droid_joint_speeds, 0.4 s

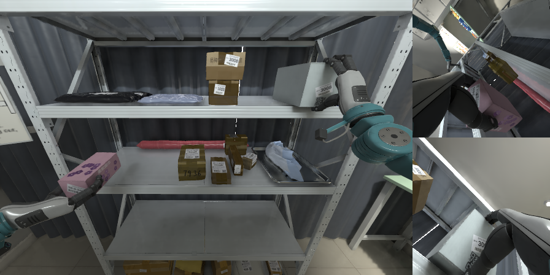R joints 85 69 -64 111 -35 -44 107, 588 -350 418, 100 -3 3, -3 0 100, 96, tips 16 -23 117, 22 113 119, 5 113 121. L joints -17 54 31 122 -55 31 30, 470 364 152, 100 -1 9, 1 100 0, 69, tips 16 -6 125, 21 -89 126, 4 -90 125. Torso joints 380. Base. Head 0 22. Camera 139 0 425, 93 0 -37, 0 -100 0

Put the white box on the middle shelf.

[0.01, 0.01, -0.02, 0.01, 0.09, 0.02, -0.06, 0.00, 0.001, 0.003, 0.001, 0.000, 0.000, 0.000, -0.001, -0.003, 0.000, 0.00, 0.01, -0.01, 0.00, 0.00, -0.01, 0.00, 0.44, 0.000, 0.000, 0.000, 0.000, 0.000, 0.000, 0.000, 0.000, 0.000, 0.000, 0.000, 0.000, 0.000, 0.00, 0.00]
